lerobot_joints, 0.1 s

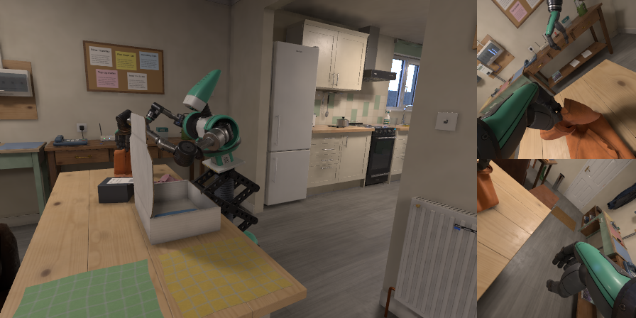R joints -20 89 61 138 81 -83 48, 433 -276 962, -1 0 -100, 100 0 -1, 34, tips 15 22 125, 21 71 125, 4 71 125, -12 71 122, -27 73 110. L joints 84 31 -45 86 100 -86 -40, 556 45 951, 0 -18 -98, 0 98 -18, 0, tips 13 -40 125, 22 -50 126, 2 -49 125, -13 -47 122, -28 -49 109. Torso joints 140. Base. Camera 688 1524 1205, -46 -86 -21, -88 47 3
{"right_j1.pos": -20.2, "right_j2.pos": 89.5, "right_j3.pos": 60.7, "right_j4.pos": 138.3, "right_j5.pos": 81.2, "right_j6.pos": -82.7, "right_j7.pos": 48.5, "right_grip.pos": 35, "right_thumb_x.pos": 15.0, "right_thumb_y.pos": 22.5, "right_thumb_z.pos": 124.8, "right_index_x.pos": 21.1, "right_index_y.pos": 71.2, "right_index_z.pos": 125.3, "right_middle_x.pos": 4.4, "right_middle_y.pos": 70.9, "right_middle_z.pos": 125.3, "right_ring_x.pos": -12.2, "right_ring_y.pos": 71.5, "right_ring_z.pos": 121.9, "right_little_x.pos": -27.2, "right_little_y.pos": 73.3, "right_little_z.pos": 109.5, "left_j1.pos": 84.0, "left_j2.pos": 30.8, "left_j3.pos": -44.7, "left_j4.pos": 86.0, "left_j5.pos": 99.9, "left_j6.pos": -85.8, "left_j7.pos": -40.5, "left_grip.pos": 0, "left_thumb_x.pos": 12.9, "left_thumb_y.pos": -39.7, "left_thumb_z.pos": 124.5, "left_index_x.pos": 21.6, "left_index_y.pos": -50.3, "left_index_z.pos": 125.7, "left_middle_x.pos": 1.8, "left_middle_y.pos": -49.1, "left_middle_z.pos": 124.9, "left_ring_x.pos": -12.5, "left_ring_y.pos": -47.0, "left_ring_z.pos": 122.0, "left_little_x.pos": -27.8, "left_little_y.pos": -49.0, "left_little_z.pos": 109.0, "t1.pos": 140.0, "forward.pos": 0.0, "left.pos": 0.0, "turn_left.pos": 0.0}

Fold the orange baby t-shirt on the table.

{"right_j1.pos": -20.2, "right_j2.pos": 89.5, "right_j3.pos": 60.7, "right_j4.pos": 138.3, "right_j5.pos": 81.2, "right_j6.pos": -82.7, "right_j7.pos": 48.5, "right_grip.pos": 35, "right_thumb_x.pos": 15.2, "right_thumb_y.pos": 21.9, "right_thumb_z.pos": 124.1, "right_index_x.pos": 21.2, "right_index_y.pos": 71.8, "right_index_z.pos": 125.4, "right_middle_x.pos": 4.4, "right_middle_y.pos": 70.8, "right_middle_z.pos": 125.3, "right_ring_x.pos": -12.2, "right_ring_y.pos": 71.5, "right_ring_z.pos": 121.9, "right_little_x.pos": -27.2, "right_little_y.pos": 73.5, "right_little_z.pos": 109.5, "left_j1.pos": 82.1, "left_j2.pos": 33.3, "left_j3.pos": -43.2, "left_j4.pos": 87.0, "left_j5.pos": 101.1, "left_j6.pos": -86.3, "left_j7.pos": -42.3, "left_grip.pos": 0, "left_thumb_x.pos": 20.4, "left_thumb_y.pos": -77.3, "left_thumb_z.pos": 104.1, "left_index_x.pos": 18.6, "left_index_y.pos": -26.5, "left_index_z.pos": 113.7, "left_middle_x.pos": 4.6, "left_middle_y.pos": -38.9, "left_middle_z.pos": 119.3, "left_ring_x.pos": -12.5, "left_ring_y.pos": -47.0, "left_ring_z.pos": 122.0, "left_little_x.pos": -27.7, "left_little_y.pos": -49.4, "left_little_z.pos": 109.0, "t1.pos": 139.9, "forward.pos": 0.0, "left.pos": -0.1, "turn_left.pos": 0.0}
